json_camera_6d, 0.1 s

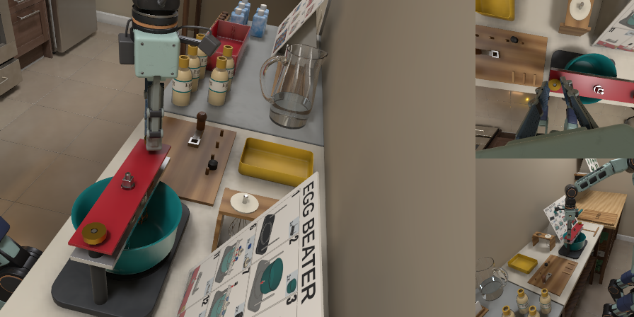R -144 -45 661, -14 79 59, 25 61 -75, 29. Base. Camera 1380, 15 -79 -59
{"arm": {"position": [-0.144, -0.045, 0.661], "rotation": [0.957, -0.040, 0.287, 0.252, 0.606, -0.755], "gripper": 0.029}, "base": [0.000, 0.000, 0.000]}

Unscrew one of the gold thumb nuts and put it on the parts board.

{"arm": {"position": [-0.145, -0.042, 0.661], "rotation": [0.958, -0.032, 0.285, 0.245, 0.605, -0.758], "gripper": 0.001}, "base": [0.000, 0.000, 0.000]}
